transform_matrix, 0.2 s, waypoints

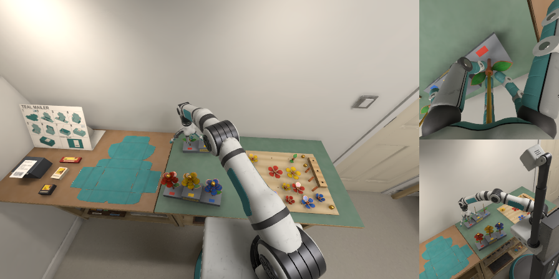R 682 371 97, 0 0 -100, 100 5 0, 24, tips 0 -20 147, 113 -36 129, 12 16 146, -12 16 147, -113 -37 129. Base. Camera 21 195 894, 64 4 -76, 7 -100 0
matrix: -0.046 0.999 -0.002 0.682 0.999 0.046 0.003 0.371 0.003 -0.002 -1.000 0.097; gripper: 0.024; thumb: 0.000 -0.020 0.147; index: 0.113 -0.036 0.129; middle: 0.012 0.016 0.146; ring: -0.012 0.016 0.147; little: -0.113 -0.037 0.129
base: 0.000 0.000 0.000

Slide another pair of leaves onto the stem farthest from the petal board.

matrix: -0.046 0.999 -0.001 0.683 0.999 0.046 0.003 0.371 0.003 -0.001 -1.000 0.114; gripper: 0.026; thumb: 0.000 -0.021 0.147; index: 0.112 -0.036 0.129; middle: 0.013 0.017 0.147; ring: -0.013 0.017 0.147
